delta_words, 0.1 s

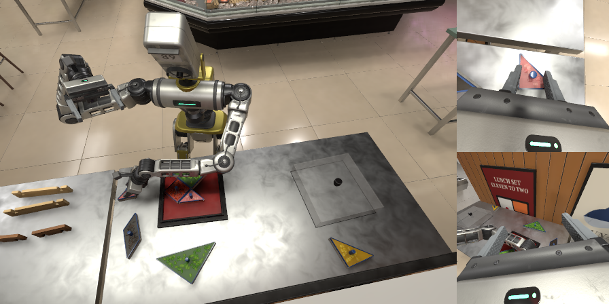R -395 475 496, 57 26 -78, -75 -20 -62, 110. L -450 875 428, -64 77 -5, -7 0 100, 44. Base. Camera 1782, -1 81 58, 100 1 0

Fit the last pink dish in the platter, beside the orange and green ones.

R right 0 L down 2 near 1 tipaway 0 B500500500
